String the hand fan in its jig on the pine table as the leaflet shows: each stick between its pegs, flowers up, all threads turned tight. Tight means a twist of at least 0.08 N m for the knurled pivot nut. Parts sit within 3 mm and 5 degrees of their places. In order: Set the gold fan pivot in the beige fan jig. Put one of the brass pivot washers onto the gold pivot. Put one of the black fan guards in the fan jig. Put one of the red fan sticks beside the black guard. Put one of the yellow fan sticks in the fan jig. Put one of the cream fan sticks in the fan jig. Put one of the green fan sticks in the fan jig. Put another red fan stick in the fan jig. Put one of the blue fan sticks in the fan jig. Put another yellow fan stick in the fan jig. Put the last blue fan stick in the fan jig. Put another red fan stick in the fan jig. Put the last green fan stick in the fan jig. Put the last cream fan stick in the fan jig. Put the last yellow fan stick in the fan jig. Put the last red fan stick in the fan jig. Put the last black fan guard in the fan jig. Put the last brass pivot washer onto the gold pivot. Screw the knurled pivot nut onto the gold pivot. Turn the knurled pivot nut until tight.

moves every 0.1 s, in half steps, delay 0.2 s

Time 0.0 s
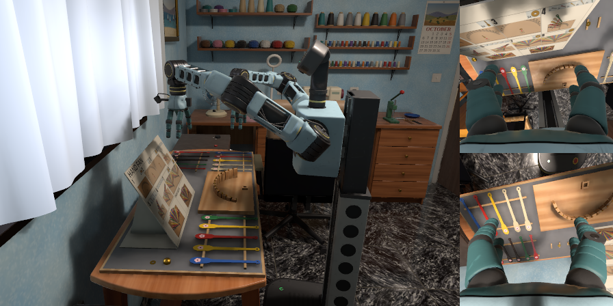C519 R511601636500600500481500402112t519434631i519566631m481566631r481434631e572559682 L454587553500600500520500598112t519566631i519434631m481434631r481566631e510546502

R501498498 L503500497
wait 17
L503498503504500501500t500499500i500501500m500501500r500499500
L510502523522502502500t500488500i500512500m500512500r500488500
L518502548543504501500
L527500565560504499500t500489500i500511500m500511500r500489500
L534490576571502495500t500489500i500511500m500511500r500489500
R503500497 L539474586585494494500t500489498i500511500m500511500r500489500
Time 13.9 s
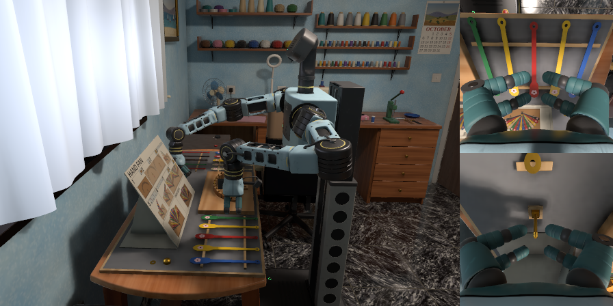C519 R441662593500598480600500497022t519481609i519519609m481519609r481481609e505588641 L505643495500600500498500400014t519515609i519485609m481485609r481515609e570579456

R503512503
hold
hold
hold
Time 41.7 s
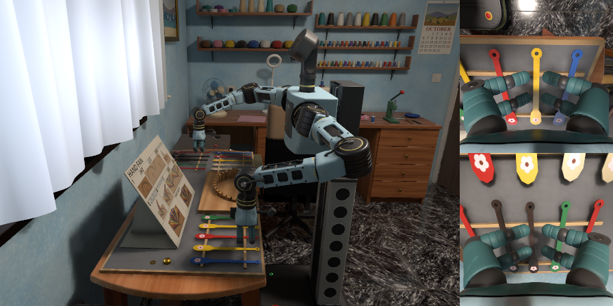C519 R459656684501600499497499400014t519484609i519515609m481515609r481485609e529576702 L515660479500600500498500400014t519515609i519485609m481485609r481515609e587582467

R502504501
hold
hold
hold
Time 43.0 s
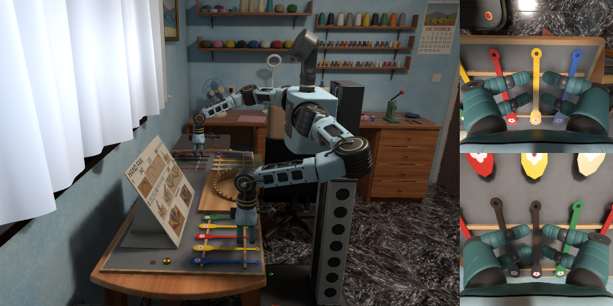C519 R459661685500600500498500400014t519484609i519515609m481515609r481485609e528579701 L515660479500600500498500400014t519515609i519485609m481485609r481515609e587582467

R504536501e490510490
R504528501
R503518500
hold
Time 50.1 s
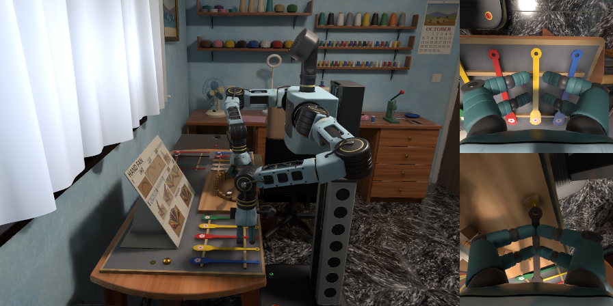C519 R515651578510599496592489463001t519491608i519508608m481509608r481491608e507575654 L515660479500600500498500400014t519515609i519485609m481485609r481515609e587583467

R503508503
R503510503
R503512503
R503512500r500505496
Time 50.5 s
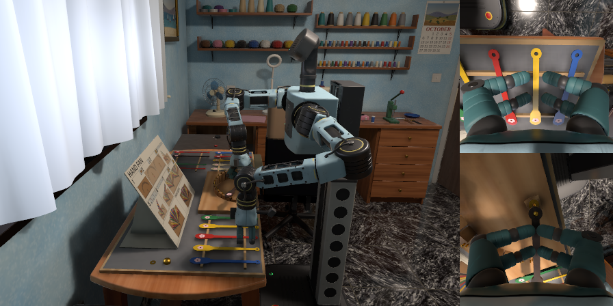C519 R515652578510599496592489463001t519491608i519508608m481509608r481491608e507576654 L515660479500600500498500400014t519515609i519485609m481485609r481515609e587583467

R503512500
R502514501
R502514501
R502514501
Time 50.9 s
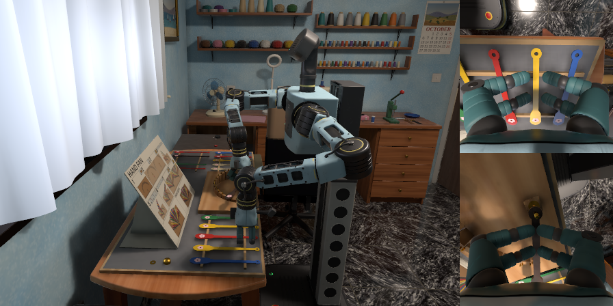C519 R515654578510599496592489463001t519491608i519508608m481509608r481491608e507577653 L515660479500600500498500400014t519515609i519485609m481485609r481515609e587583467

R502512501
R502512501
R503514503
R503514503
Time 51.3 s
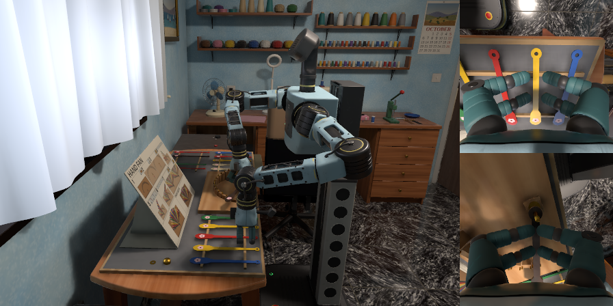C519 R515656578510599496592489463001t519491608i519508608m481509608r481491608e508578653 L515660479500600500498500400014t519515609i519485609m481485609r481515609e587583467

R503514503
R502512501
R502512501
R502512501
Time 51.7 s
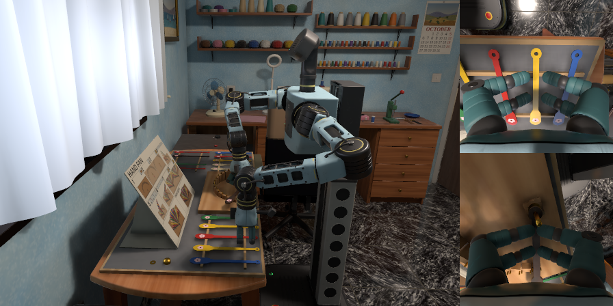C519 R515659578510599496592489463001t519491608i519508608m481509608r481491608e508580653 L515660479500600500498500400014t519515609i519485609m481485609r481515609e587583467

R502514501
hold
hold
hold
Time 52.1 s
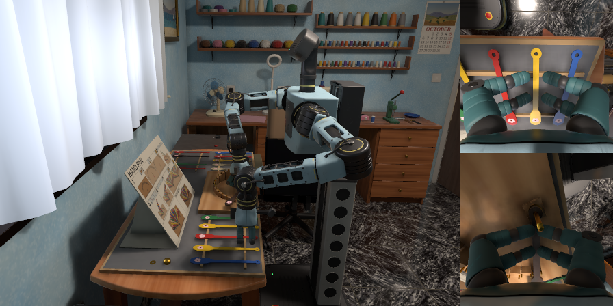C519 R515661578510599496592489463001t519491608i519508608m481509608r481491608e508581652 L515660479500600500498500400014t519515609i519485609m481485609r481515609e587583467

hold
L502498501
Rt500501500i500498499m500497498r500503498
Rt500501500i500499500m500499500r500501500
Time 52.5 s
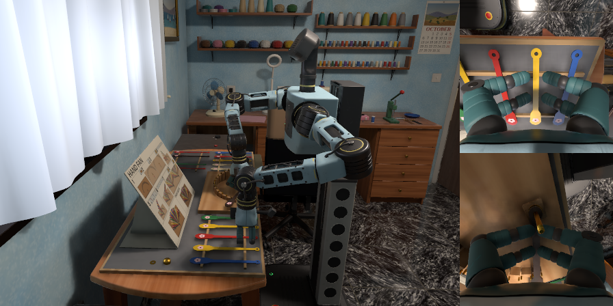C519 R515661578510599496592489463001t519491608i519508608m481509608r481491608e508581652 L515660479500600500498500400014t519515609i519485609m481485609r481515609e587583467

Rt500498500i500502500m500502500r500498500
Rt500495500i500504500m500504500r500495500
Ri500505500m500505500
Ri500505500
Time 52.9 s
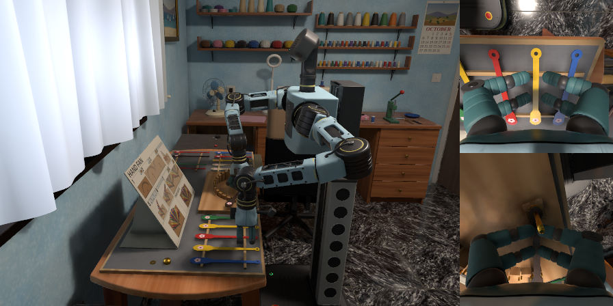C519 R515661578510599496592489463002t519490608i519509608m481510608r481490608e508581652 L515660479500600500498500400014t519515609i519485609m481485609r481515609e587583467

Rt500498501r500498501
hold
R500490503i500501501r500499501
R500468503m500501500
R498440506e498466509
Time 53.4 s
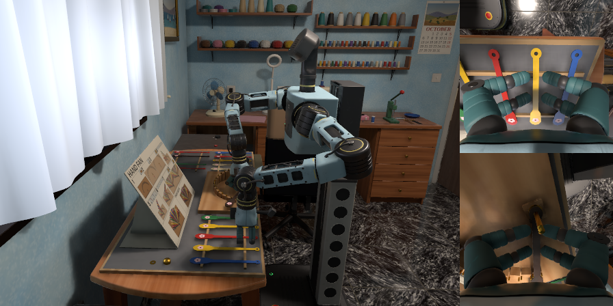C519 R515662578510599496592489463012t519486609i519514608m481514609r481486609e508581652 L515660479500600500498500400014t519515609i519485609m481485609r481515609e587583467

R496410512e498448522 Le496496499
R482396529500508500500
R462404557502522501500
R442424584503536503500
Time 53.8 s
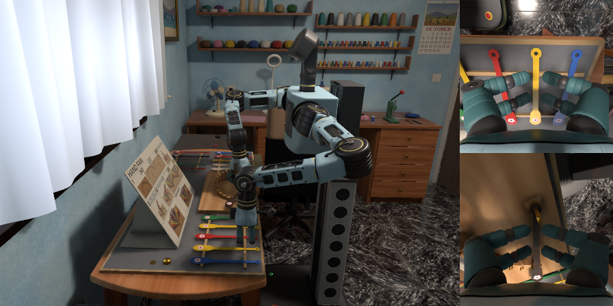C519 R514654578510599496592490463013t519485609i519515609m481515609r481485609e508577654 L515660479500600500498500400014t519515609i519485609m481485609r481515609e587582467

R428454604503544503500
R420478615503548503500
R414492618503550503500e531486595
R416498620503550503500
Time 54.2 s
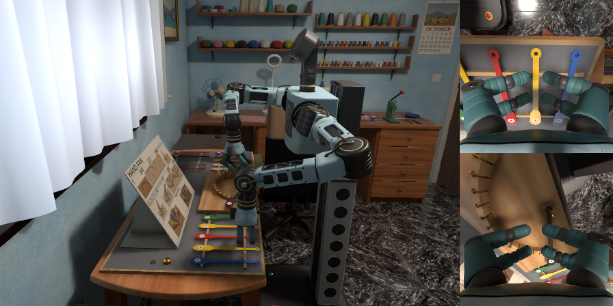C519 R507641589508600495586491449013t519485609i519515609m481515609r481485609e509570666 L515660479500600500498500400014t519515609i519485609m481485609r481515609e587582467

R414498618505550504500
R415498621505550504500
R415500621505550504500
R415500621505550504500
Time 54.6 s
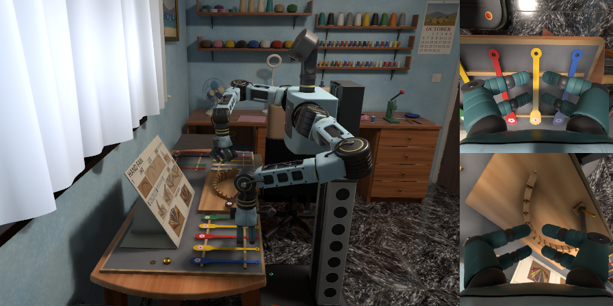C519 R491640609505600495567493426013t519485609i519515609m481515609r481485609e516568684 L515660479500600500498500400014t519515609i519485609m481485609r481515609e587583467

R415500621505550504500e529500544
R413500620506550502500e522496530
R413500620506550502500
R416510617506550502500
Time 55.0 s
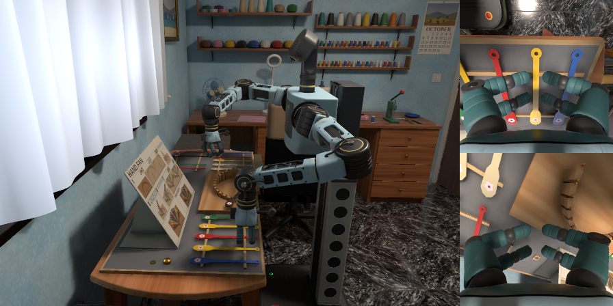C519 R477640628502600495544495410013t519485609i519515609m481515609r481485609e521569692 L515660479500600500498500400014t519515609i519485609m481485609r481515609e587583467

R419528612506550502500
R432554597506550502500
R449584572506548502500
R469596544503540503500e484538482
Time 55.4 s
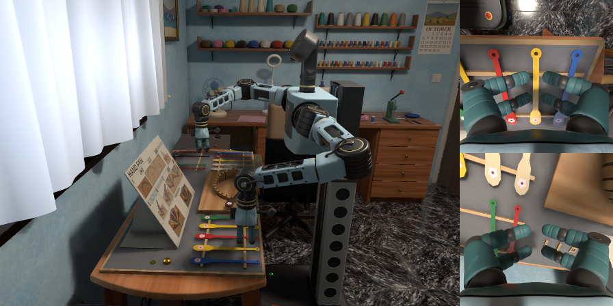C519 R465641644501600497522497402013t519485609i519515609m481515609r481485609e522570694 L515660479500600500498500400014t519515609i519485609m481485609r481515609e587583467

R487590523503524503500
R495568509
R500540503
hold
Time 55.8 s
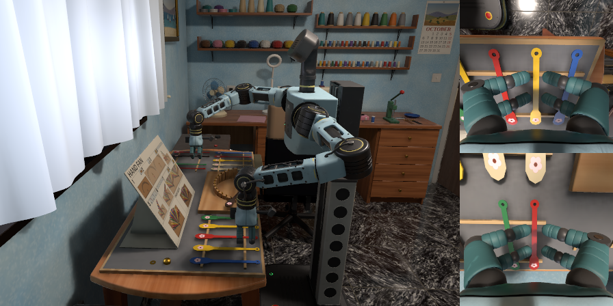C519 R458656654501600499498499400013t519485609i519515609m481515609r481485609e520576691 L515660479500600500498500400014t519515609i519485609m481485609r481515609e587583467

hold
hold
hold
hold
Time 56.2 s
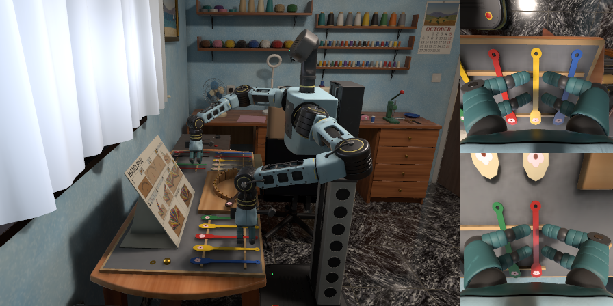C519 R458660654500600500498500400013t519485609i519515609m481515609r481485609e520577691 L515660479500600500498500400014t519515609i519485609m481485609r481515609e587583467

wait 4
R503514503
R503528503
R503540503
R503540503
R503536503
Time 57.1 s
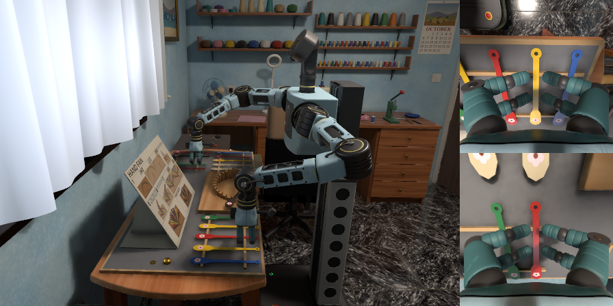C519 R458662654500600500498500400013t519485609i519515609m481515609r481485609e520578690 L515660479500600500498500400014t519515609i519485609m481485609r481515609e587583467

R503528503
R502518501
hold
hold
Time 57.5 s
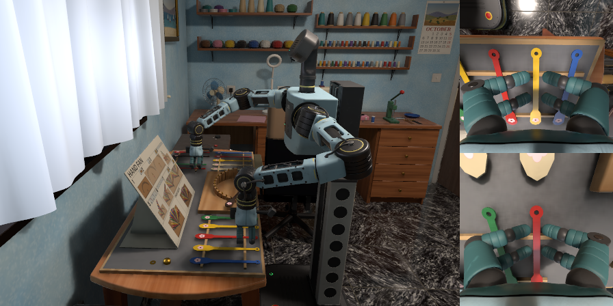C519 R459668654500600500498500400013t519485609i519515609m481515609r481485609e519582689 L515660479500600500498500400014t519515609i519485609m481485609r481515609e587583467

R502500501
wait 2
Rt500505500i500495500m500495500r500505500
hold
Rt500505500i500495500r500505500
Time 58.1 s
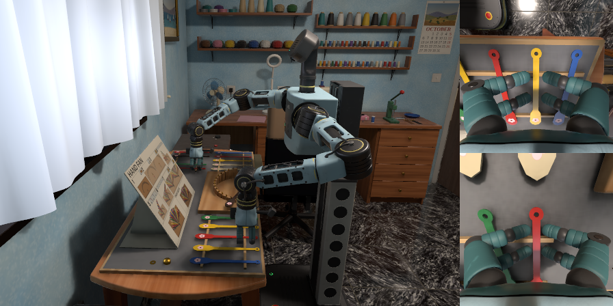C519 R458669654500600500498500400012t519486609i519514609m481514609r481486609e519582689 L515660479500600500498500400014t519515609i519485609m481485609r481515609e587583467

Rt500500499i500499499m500499500r500501499
Rt500501498i500497497m500498498r500503497
Rt500502498i500496496m500496497r500504496
Ri500496497r500504497
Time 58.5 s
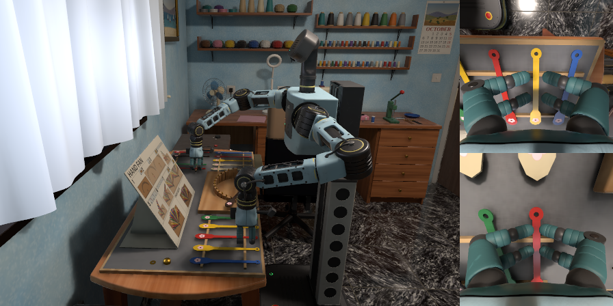C519 R458669654500600500498500400006t519489609i519512610m481512609r481488610e519582689 L515660479500600500498500400014t519515609i519485609m481485609r481515609e587583467

Ri500498499m500497498
Rr500501500
Rt500501500i500499500r500502500
Ri500498500m500498499
hold
Rt500502500m500497499r500503500
R503490500t500502499i500496498m500496498r500504498
R504468498t500503499r500505498
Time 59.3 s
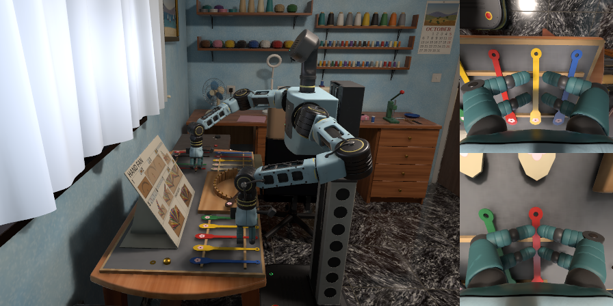C519 R458668654500600500498500400001t519491608i519509607m481510607r481491607e519582689 L515660479500600500498500400014t519515609i519485609m481485609r481515609e587583467

R514444486500496500500
R531426461497486500500
R554428433497474500500t500502498e507460513
R572442409496464499500e499466504
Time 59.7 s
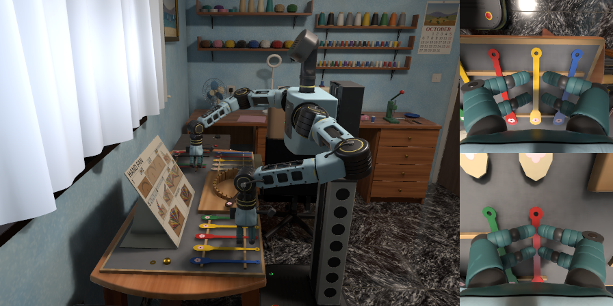C519 R459663653500600500499500400001t519491608i519509608m481510608r481491608e520579691 L514660479500600500498500400014t519515609i519485609m481485609r481515609e587583467

R581460393494456498500e497476495
R588474386493450497500e488484483
R590480383493448497500
R591482381493448497500
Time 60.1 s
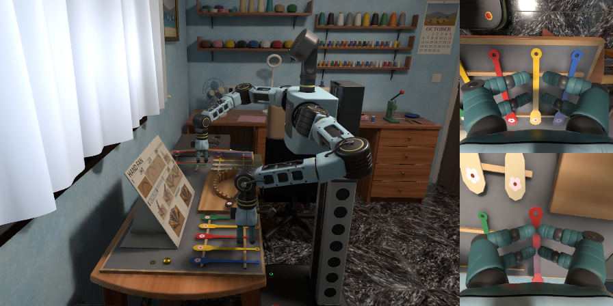C519 R469655639500600498517498402001t519491608i519509608m481510608r481491608e520574691 L515660479500600500498500400014t519515609i519485609m481485609r481515609e587583467

R593482382493448497500
R591482381493448497500
R591482381494448495500
R591482381494448495500e468498435
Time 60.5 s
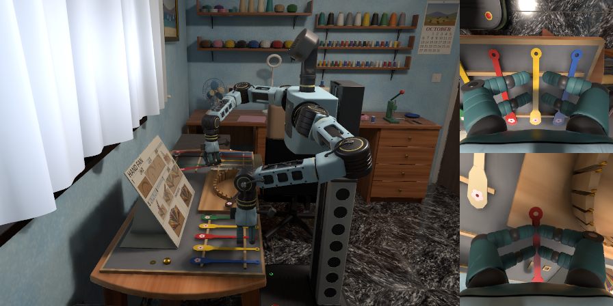C519 R483652620502600495544494410001t519491608i519509608m481510608r481491608e517573686 L515660479500600500498500400014t519515609i519485609m481485609r481515609e587582467

R590482383492448494500e468500425
R590484383492448494500e468498415
R589484384494450495500
R588486388494452495500
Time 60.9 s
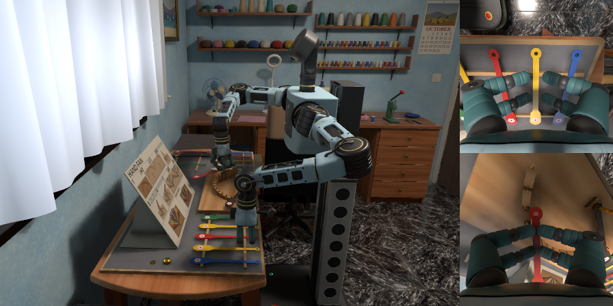C519 R495650603506600493564491424001t519491608i519509608m481510608r481491608e513573678 L515660479500600500498500400014t519515609i519485609m481485609r481515609e587582467

R577496402497462495500
R560506425495476496500
R539512452497488497500
R522510476
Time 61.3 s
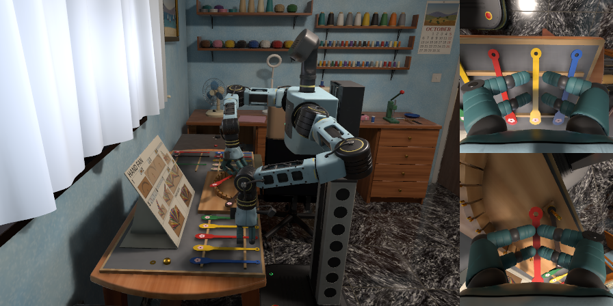C519 R509648585510599493582488444001t519491608i519509608m481510608r481491608e508574663 L515660479500600500498500400014t519515609i519485609m481485609r481515609e587583467

hold
hold
hold
hold
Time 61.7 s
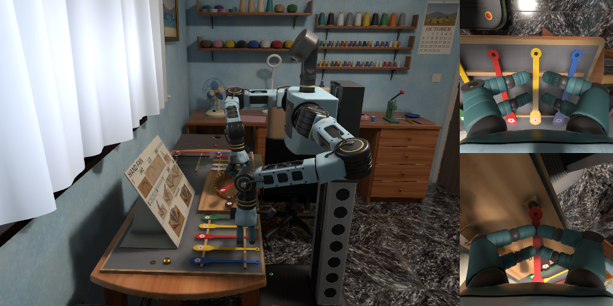C519 R514649579512599493584486448001t519491608i519509608m481510608r481491608e508575657 L515660479500600500498500400014t519515609i519485609m481485609r481515609e587583467

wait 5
R503500500
R501502498500502500500t500502499r500505496
R501506498
R500508500
R502508501
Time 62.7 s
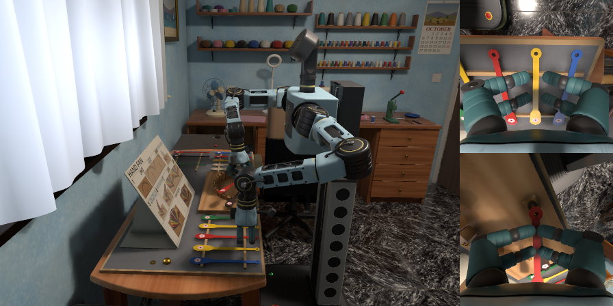C519 R514650579512599492584486448001t519491608i519509608m481510608r481491608e508576657 L515660479500600500498500400014t519515609i519485609m481485609r481515609e587583467

R500508503
R500508503
R500510503
R502510501
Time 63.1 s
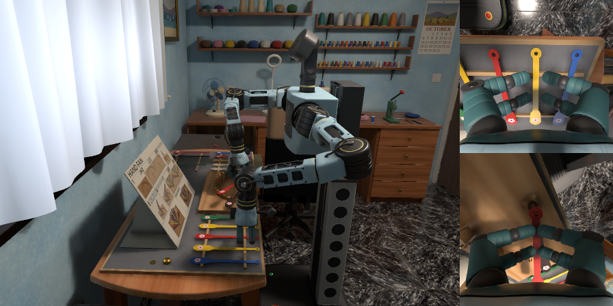C519 R513651579512599492584486447001t519491608i519509608m481510608r481491608e508576657 L515660479500600500498500400014t519515609i519485609m481485609r481515609e587583467

R503510503
R504510501
R504510501
R504512501
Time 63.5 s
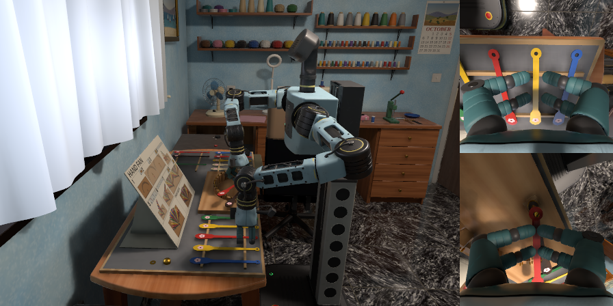C519 R513653579512599492584486447001t519491608i519509608m481510608r481491608e508577657 L515660479500600500498500400014t519515609i519485609m481485609r481515609e587583467

R502512501
R502514501
R502514501
R502514501
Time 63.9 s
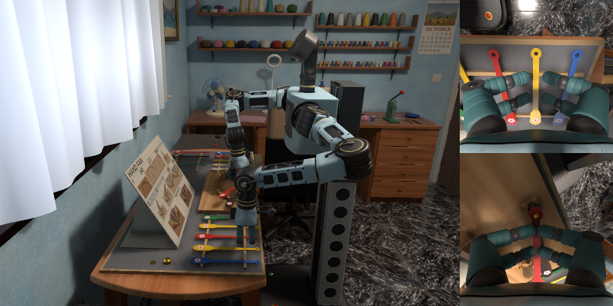C519 R514655579512599492584486447001t519491608i519509608m481510608r481491608e508579656 L515660479500600500498500400014t519515609i519485609m481485609r481515609e587583467

R502514501
R502512501
R503512503
R503512503e499498494
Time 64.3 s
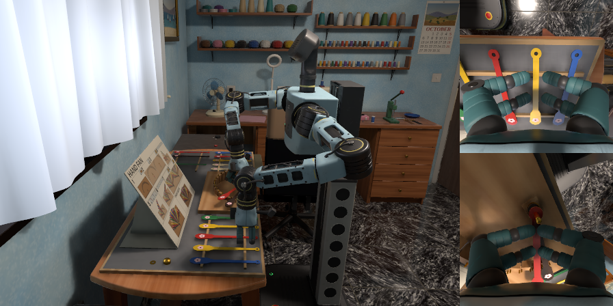C519 R513657579512599492584486447001t519491608i519509608m481510608r481491608e508580656 L515660479500600500498500400014t519515609i519485609m481485609r481515609e587583467

R503514503e499498494
R502514501e499500494
R502514501e501508496
hold
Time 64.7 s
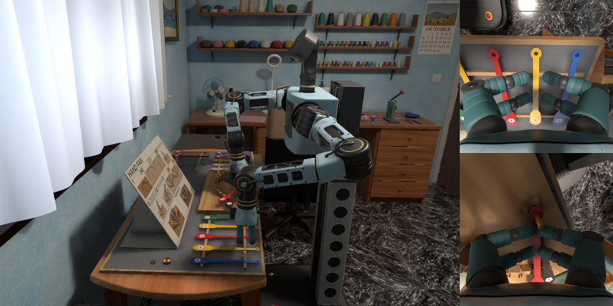C519 R514659579512599492584486447001t519491608i519509608m481510608r481491608e508580655 L515660479500600500498500400014t519515609i519485609m481485609r481515609e587583467

hold
hold
hold
hold
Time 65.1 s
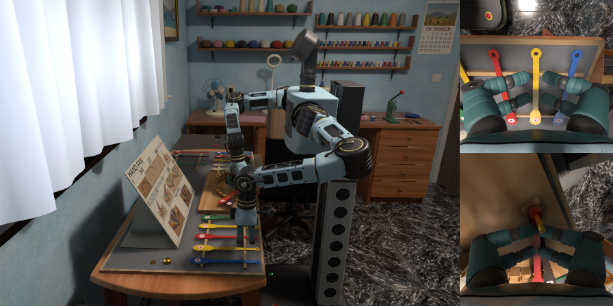C519 R514661579512599492584486447001t519491608i519509608m481510608r481491608e508581655 L515660479500600500498500400014t519515609i519485609m481485609r481515609e587582467

L502502501
L503506503
L503510503
L503510503
L502512501
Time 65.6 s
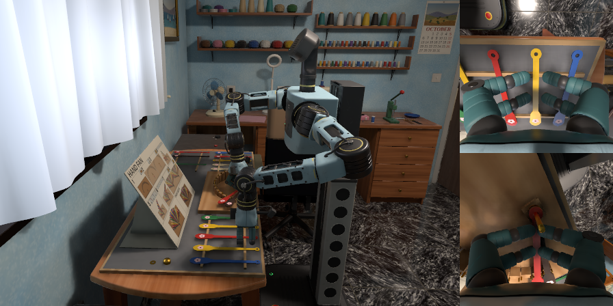C519 R514661579512599493584486447001t519491608i519509608m481510608r481491608e508581655 L515661479500600500498500400014t519515609i519485609m481485609r481515609e587582467

L502512501e490492497
L502512501e488486496
L502512501e490490497
L502512501
